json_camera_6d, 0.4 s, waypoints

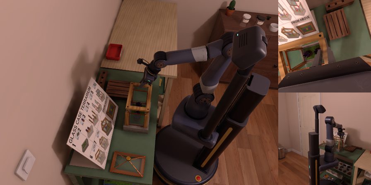R 14 -50 1239, -43 53 73, 12 -77 63, 19. Base. Camera 1143, 5 -64 -77
{"arm": {"position": [0.014, -0.050, 1.239], "rotation": [-0.894, -0.358, -0.269, 0.118, -0.769, 0.629], "gripper": 0.019}, "base": [0.000, 0.000, 0.000]}

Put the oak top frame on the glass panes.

{"arm": {"position": [0.010, -0.036, 1.242], "rotation": [-0.896, -0.357, -0.263, 0.116, -0.760, 0.639], "gripper": 0.000}, "base": [0.000, 0.000, 0.000]}
